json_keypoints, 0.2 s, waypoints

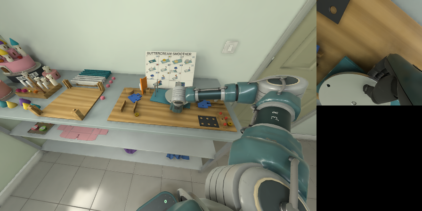R 501 -411 47, 70 -58 -42, -33 26 -91, 2, tips 14 40 123, 19 58 125, 3 57 126, -13 59 122, -28 63 109. Base. Head -29 46. Camera 123 -44 550, 61 -33 -72, -48 -88 0
{"arm": {"points": [417.5, -341.1, 97.1, 505.0, -413.7, 57.0, 497.7, -407.8, 36.6], "thumb": [13.9, 40.2, 123.0], "index": [18.6, 57.9, 125.2], "middle": [3.1, 57.2, 126.3], "ring": [-12.7, 58.8, 121.7], "little": [-28.2, 62.9, 109.4]}, "base": [0.0, 0.0, 0.000], "head": [-0.501, 0.801]}

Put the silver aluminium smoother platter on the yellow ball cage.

{"arm": {"points": [417.8, -341.7, 97.7, 505.5, -414.2, 57.8, 497.8, -407.8, 36.2], "thumb": [13.8, 39.2, 122.5], "index": [18.1, 59.1, 124.8], "middle": [2.3, 58.3, 125.9], "ring": [-12.5, 59.3, 121.5], "little": [-28.2, 64.4, 109.4]}, "head": [-0.499, 0.801]}
